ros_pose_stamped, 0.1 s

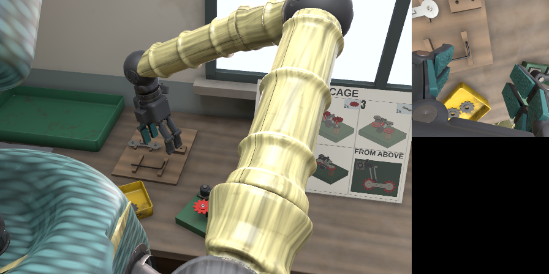R 738 17 131, 2 -15 -99, -52 -85 12, 81. Camera -182 -251 897, 77 12 -62, 15 -99 -1
pose: {position: {x: 0.7381, y: 0.0168, z: 0.1310}, orientation: {x: 0.960, y: -0.269, z: 0.028, w: 0.070}}
gripper: {position: 0.0812}

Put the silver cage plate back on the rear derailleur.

pose: {position: {x: 0.7814, y: 0.0550, z: 0.1192}, orientation: {x: 0.985, y: -0.167, z: 0.015, w: 0.038}}
